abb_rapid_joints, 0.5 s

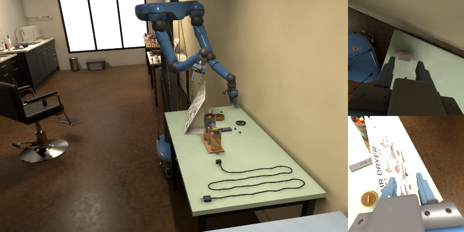R joints -11 19 103 -40 -111 38, 560 -255 329, 21 -57 -80, -73 -63 26, 45. L joints -9 28 45 -8 -72 83, 578 164 43, 5 13 -99, 95 -33 0, 48. Torso joints 833. Base. Camera 1968 -1553 886, -73 56 -40, 62 78 -5
T_ROB_R: MoveAbsJ [-11.4,19.4,103.1,-39.7,-110.6,37.6], vmax, fine, tool0;
T_ROB_R: g_MoveTo 45.0;
T_ROB_L: MoveAbsJ [-9.3,27.8,45.0,-8.1,-71.5,82.8], vmax, fine, tool0;
T_ROB_L: g_MoveTo 47.6;
Set_torso [832.9];
Set_base [0.0,0.0,0.0];

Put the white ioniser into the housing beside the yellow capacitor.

T_ROB_R: MoveAbsJ [-15.6,37.0,67.4,-39.4,-110.9,41.0], vmax, fine, tool0;
T_ROB_L: MoveAbsJ [-9.4,27.5,45.7,-8.1,-71.8,82.8], vmax, fine, tool0;
Set_base [0.0,0.2,0.0];
